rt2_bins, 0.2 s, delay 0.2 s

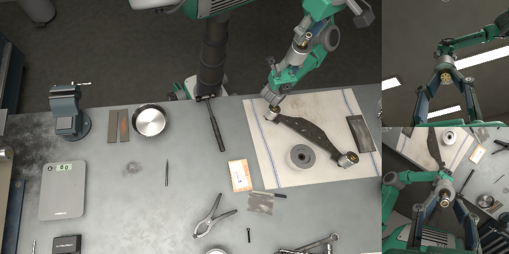R 425 -10 522, 1 6 -100, 6 -100 -6, 35. L 425 -2 414, 0 -7 100, -26 -96 -7, 19. Base. Camera 685 -434 1010, -31 14 -94, 41 91 0

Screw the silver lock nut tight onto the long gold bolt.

0 128 128 128 126 124 211 179 129 128 128 126 134 46 254 128 128 128
